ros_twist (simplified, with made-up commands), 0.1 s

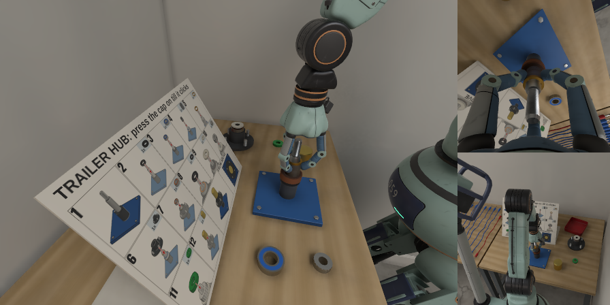R 344 52 113, 1 0 -100, -40 92 -1, 28, tips 0 -21 146, 19 11 146, -19 12 147. Base. Camera 412 484 418, 17 -81 -56, -98 -21 1

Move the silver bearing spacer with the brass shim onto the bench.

twist: {linear: {x: 0.001, y: -0.001, z: 0.015}, angular: {x: 0.00, y: 0.00, z: 0.00}}
gripper: {position: 0.013}
thumb: {thumb_x: 0.000, thumb_y: 0.000, thumb_z: 0.000}
index: {index_x: 0.000, index_y: 0.000, index_z: 0.000}
middle: {middle_x: 0.000, middle_y: 0.000, middle_z: 0.000}
cmd_vel: {linear: {x: 0.000, y: 0.000}, angular: {z: 0.00}}
